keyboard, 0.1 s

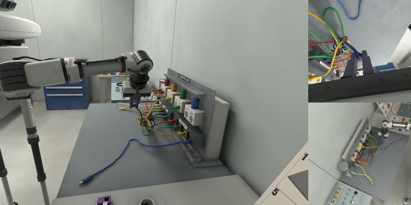R -75 260 730, -16 88 46, -95 -1 -30, 13. Base. Camera 1240, 2 32 95, 100 -5 0

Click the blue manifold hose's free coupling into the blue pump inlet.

> d11 r3 s5 i1 e7 x13
